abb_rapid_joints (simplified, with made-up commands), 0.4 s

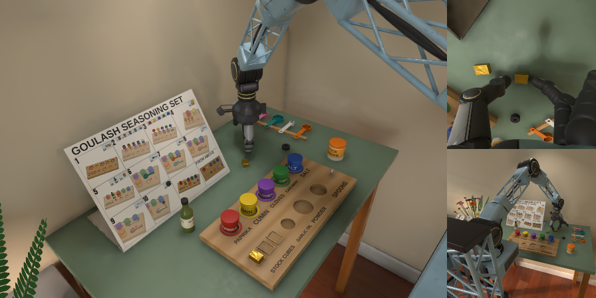R joints 4 59 -15 82 20 42 13, 814 -190 36, 0 0 -100, 76 -65 0, 41, tips 0 -33 176, 30 125 157, 0 31 178, -30 125 157. Torso joints 645. Camera 166 518 686, 60 -55 -58, -70 -72 -5
MoveAbsJ [4.4,58.8,-15.4,81.7,19.8,42.1,13.4], v10, fine, tool0;
g_MoveTo 41.2;
Set_thumb [0.0,-33.2,176.1];
Set_index [30.3,124.7,157.0];
Set_middle [0.0,31.2,178.1];
Set_ring [-30.3,124.5,156.9];
Set_torso [644.6];

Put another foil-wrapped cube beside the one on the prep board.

MoveAbsJ [4.6,59.7,-15.1,81.5,20.0,41.4,13.3], v30, fine, tool0;
g_MoveTo 30.2;
Set_thumb [0.0,-27.2,176.1];
Set_index [30.3,124.9,156.8];
Set_middle [0.0,26.2,178.1];
Set_ring [-30.3,124.1,157.3];
